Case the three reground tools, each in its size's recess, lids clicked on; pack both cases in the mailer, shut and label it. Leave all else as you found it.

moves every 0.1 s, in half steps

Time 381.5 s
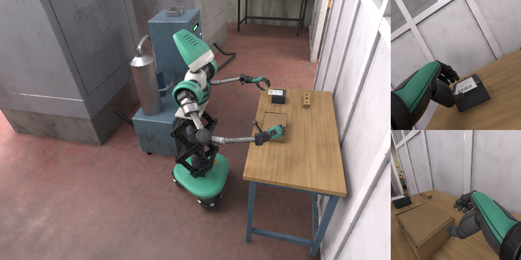C539 R607783587525563574590457505050t515515625i521579626m504579625r488580622l472582609e492769565 L625798744564565459436574520034t515477624i521429626m504427625r488429622l473427609e497789769

Lt500499500i500501500m500502500
L504506495t500498501i500503501m500505500r500504500l500504500
L513518486499498498500i500501501m500504501
L521526480t500497500m500501500r500504500l500504500
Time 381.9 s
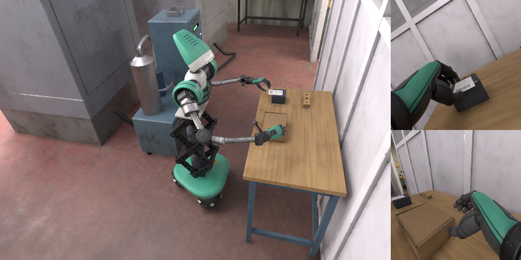C539 R607783587525563574590457505050t515515625i521579626m504579625r488580622l472582609e492769565 L626800743564565459436575519026t515473624i521432626m504432626r488432622l473430609e498790768

L524528481501500497500t501485496i500508498m500504499
L522526482t500501500i500501500m500501500
L521522485i500499500
L517514489
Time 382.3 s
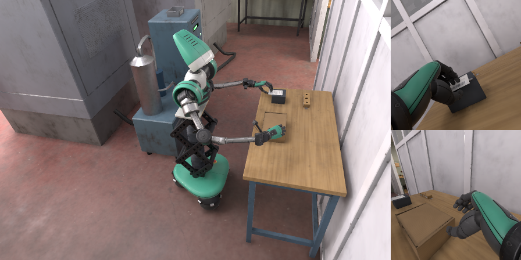C539 R607783587525563574590457505050t515515625i521579626m504579625r488580622l472582609e492769565 L632806739565564459437575519022t515471624i521435625m504433625r488433622l473431609e503793763

L509506495
Lt500501500
hold
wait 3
L501500502
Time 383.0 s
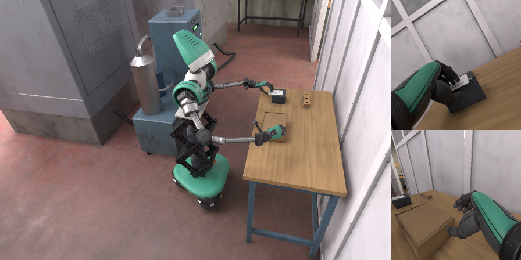C539 R607783587525563574590457505050t515515625i521579626m504579625r488580622l472582609e492769565 L632806738565564459437575519024t515473624i521434625m504433626r488433622l473431609e504794762

hold
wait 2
Lt500495500i500504500m500506500r500506500l500505500
hold
Lt500495500i500504500m500506500r500506500l500505500
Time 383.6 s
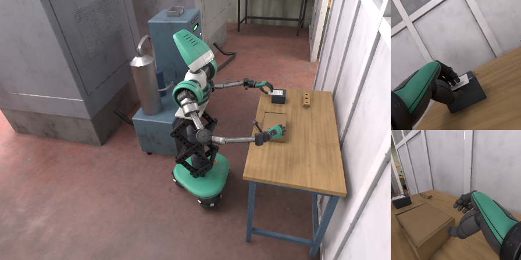C539 R607783587525563574590457505050t515515625i521579626m504579625r488580622l472582609e492769565 L632806738565564459437575519018t515470624i521437625m504436626r488438622l473435609e504794762

Lt500496500i500504500m500501499r500506500l500505500
Lt500496500i500504500r500501499l500505500
Lt500496500i500504500r500500499l500505500
Lt500496500i500505500l500505500
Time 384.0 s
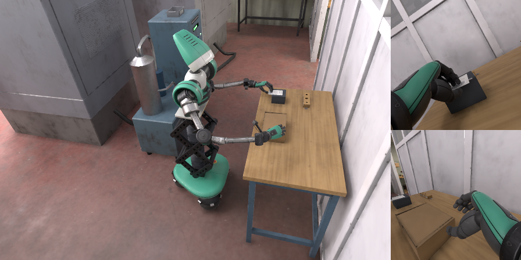C539 R607783587525563574590457505050t515515625i521579626m504579625r488580622l472582609e492769565 L632806738565564460437575520010t515465624i521441625m504438625r488438622l473441609e504794762

Lt500496500i500505500l500505500
Lt500495500i500499500l500505500
Lt500496499i500499499
Lt500495498i499505498m500501500l500499500
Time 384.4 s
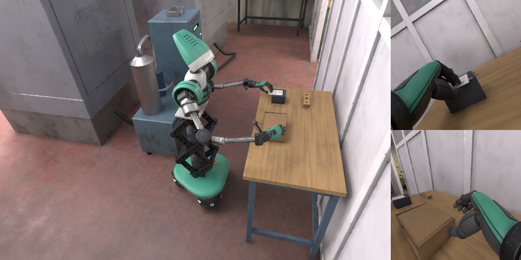C539 R607783587525563574590457505050t515515625i521579626m504579625r488580622l472582609e492769565 L632806739565564459437575519009t515463625i521441626m504437625r488438622l473446609e504794762

Lt500494497i499508498m500502499r500501500
Lt500494498i500507499
L500502500
Lm500501500r500501500
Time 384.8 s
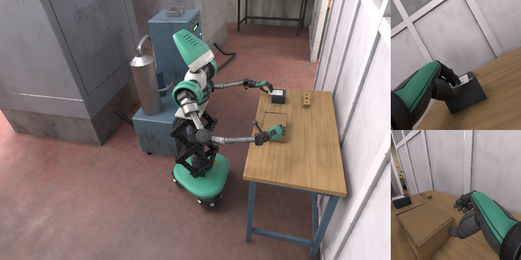C539 R607783587525563574590457505050t515515625i521579626m504579625r488580622l472582609e492769565 L632806739565564459437576519004t516460623i521443626m504438624r488439622l473444609e504794762

Lt500496499i499506498
Li499507498
L497496499t500495498i499507497r500502499
L492482502t500494497i499508497m500501499e490488521
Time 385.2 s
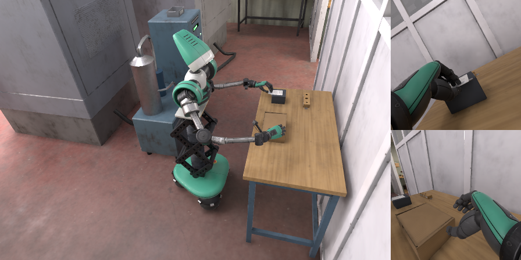C539 R607783587525563574590457505050t515515625i521579626m504579625r488580622l472582609e492769565 L632806739565564459437576519003t515459623i521443626m504439625r487439622l473444609e504794762

L484466504t501493498i500509497m500502500e483480533
L475452508e475476540
L469444509m500501500e472472541
L465440511t501497499i499504498e467468541
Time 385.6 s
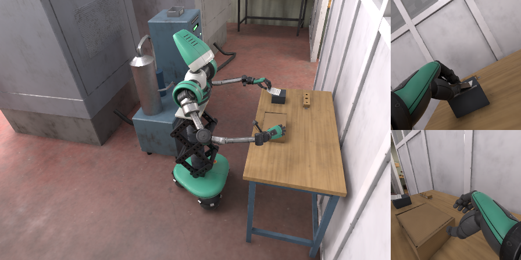C539 R607783587525563574590457505050t515515625i521579626m504579625r488580622l472582609e492769565 L628797740565565460437575519000t515456623i522446625m504440625r487441621l473444609e499789770

L463438510t501496499i499505498m500501499l500501500e465466541
L461434511e465462541
L462426506t501495498i500506498e468456543
L466414499m500501500e475446548
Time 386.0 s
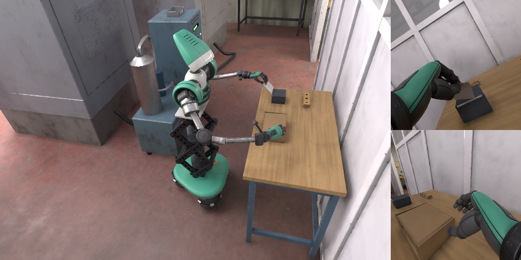C539 R607783587525563574590457505050t515515625i521579626m504579625r488580622l472582609e492769565 L620783742565565460437575519000t515456623i521446625m504440624r487441621l473445609e492780779

L468410481500500500500m500502500e484442548
L470414455i499506498e493460530
L475426430e510506497
L483438414m500501499
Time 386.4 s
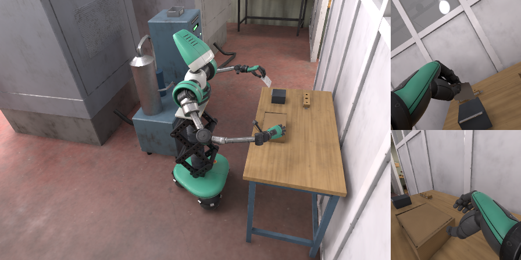C539 R607783587525563574590457505050t515515625i521579626m504579625r488580622l472582609e492769565 L614767736565565460437575520000t515457623i521447625m504441625r487441621l473445609e491774784

L492450405
L499458402
L504468397499500503500
L505476396
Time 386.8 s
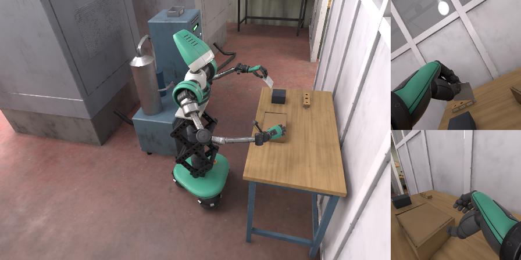C539 R607783587525563574590457505050t515515625i521579626m504579625r488580622l472582609e492769564 L613757713564565460436575519000t515457623i521447625m504441624r487441621l473445609e503785774

L507480395
L508486393
L510490392
L510494392500498500500
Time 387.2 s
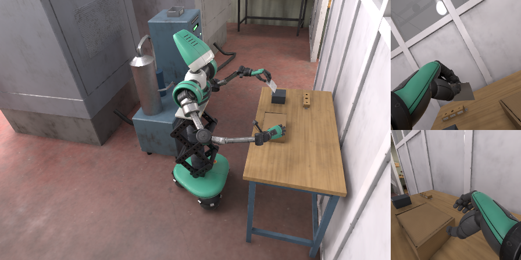C539 R607783587525563574590457505050t515515625i521579626m504579625r488580622l472582609e492769564 L615753690564566460436574519000t515457623i521447625m504441624r487441621l473445609e519792759

L511500393
L511504393
L511510393
L510514392
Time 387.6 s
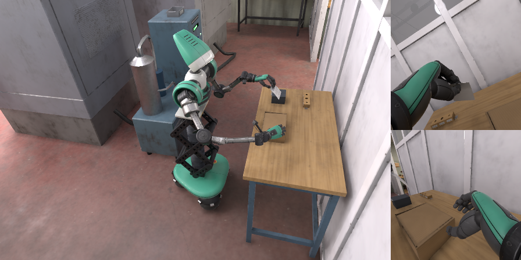C539 R607783587525563574590457505050t515515625i521579626m504579625r488580622l472582609e492769564 L617754670564566461436574519000t515457623i521447625m504441624r487441621l473445609e528796740

L508520393e518500426
L507528395e529488456
L505540403e536482482
L501556414499500503500e526486485
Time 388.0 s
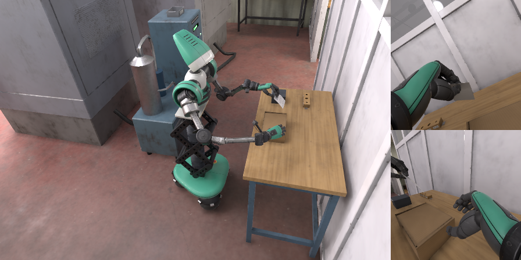C539 R607783587525563574590457505050t515515625i521579626m504579625r488580622l472582609e492769565 L619760645564566461436574519000t515457623i521447625m504441624r487441621l473445609e534794729

L496562430e515492490
L492558453e500500496
L492542475t502495499m500502499e492506497
L495520491
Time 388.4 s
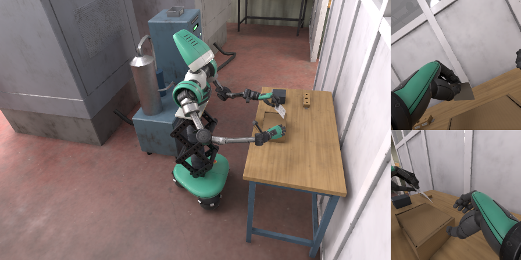C539 R607783587525563574590457505050t515515625i521579626m504579625r488580622l472582609e492769565 L618771634564566461435573518000t515457623i521447625m504441624r487441621l473445609e535794726

L497504499
hold
hold
L495516491500502500500e504498507
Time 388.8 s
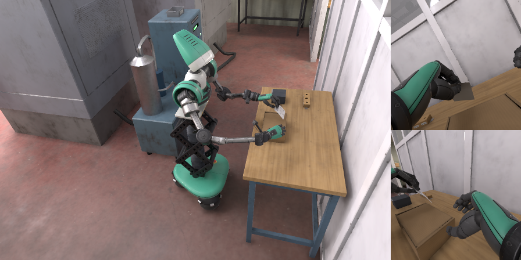C539 R607783587525563574590457505050t515515625i521579626m504579625r488580622l472582609e492769565 L617772634563566460435573518000t515457623i521447625m504441624r487441621l473445609e534794726

L493532481i499507497l500501500e505496511
L492540479499502498500e498500505
L488538481499502498500
L481540489
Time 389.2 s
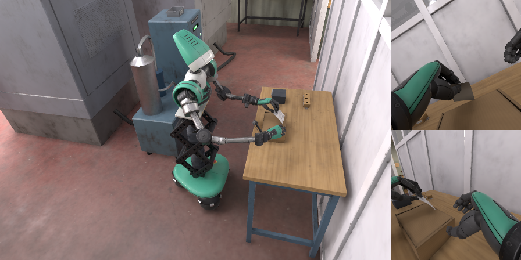C539 R607783587525563574590457505050t515515625i521579626m504579625r488580622l472582609e492769565 L615780630563566459436574519000t515457623i520447625m504441624r487441621l473446609e534794727

L476536501500502500500
L473538514
L474538520t502494498e459516521
L476538519e459516516
